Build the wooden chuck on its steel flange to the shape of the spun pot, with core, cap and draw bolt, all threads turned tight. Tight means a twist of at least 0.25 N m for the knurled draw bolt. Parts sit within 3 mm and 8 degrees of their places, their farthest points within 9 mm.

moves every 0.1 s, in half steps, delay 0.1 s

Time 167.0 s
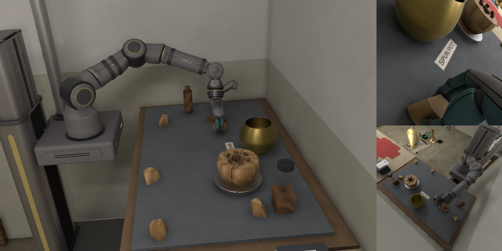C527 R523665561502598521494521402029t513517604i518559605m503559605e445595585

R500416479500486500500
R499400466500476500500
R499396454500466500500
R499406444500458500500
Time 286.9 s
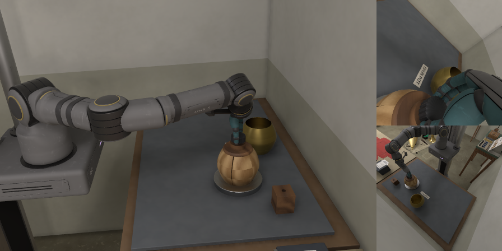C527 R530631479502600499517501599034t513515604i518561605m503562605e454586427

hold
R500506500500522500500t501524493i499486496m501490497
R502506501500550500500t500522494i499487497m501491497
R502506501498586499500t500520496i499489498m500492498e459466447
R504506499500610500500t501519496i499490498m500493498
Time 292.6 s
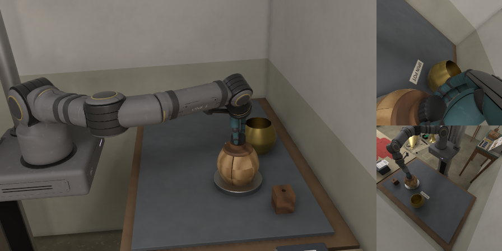C527 R530631479500600499529501596035t513514604i519561605m503562605e453583426

R502500499502626499500
R500502500502622501500e479344565
R500502500500620500500e488336623
R501500496502624501500
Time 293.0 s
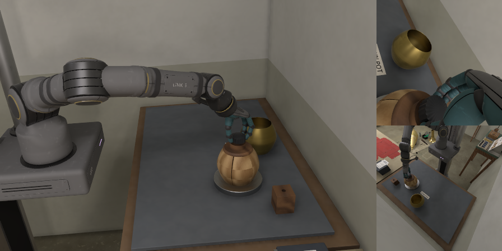C527 R530632479500600499590501544035t512514604i519561605m503562605e446563424

R504498495501628498500
R504498495501632498500t504515498
R504498495499632498500
R502498494499634498500e542532579
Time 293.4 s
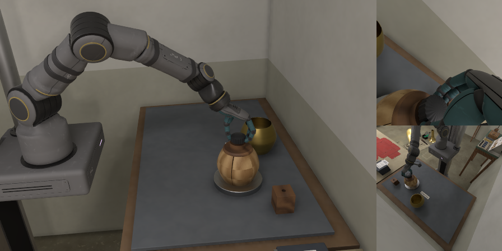C527 R531632479500600500596500472035t513514604i519561605m503562605e446546446

R501498496500632500500
R499500496500632500500
R499500496500630500500
R497500497498626499500t501512498i499494498m501497499
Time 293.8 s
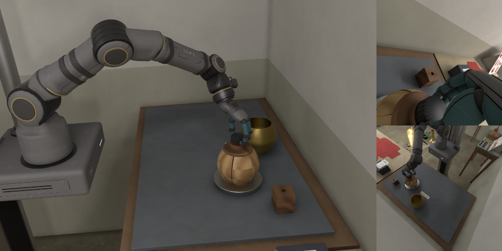C527 R531631478500600500549500413035t514513605i519560605m503561605e453553459

R497500497500610500500t500504500i500498500m500499500
R496500499500586500500t501500500i500501500m500501500
R496500499500552500500t501499500i500501500m500501500
Rt501498500i500502500m500502500
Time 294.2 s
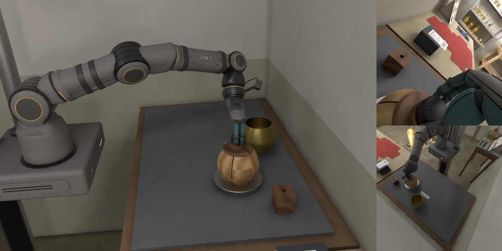C527 R531632478500600500489500401038t513511605i519562606m503562605e460569471

Rt501498500i500502500m500503500
R501498498500496500500t500494500i500508500m500507500
R502498499500474500500t500496500i499508500m500507500
R502498499500448500500t499499500i499506500e488436455
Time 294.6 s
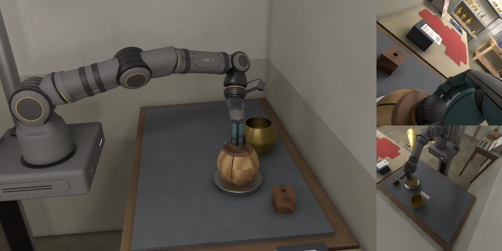C527 R530632478500600500483500401044t514509605i519565606m503565605e461573474

R502498499500414500500i499502500
R500498500500390500500
R499498502500374500500t500501500e453400424
R497498503500370500500
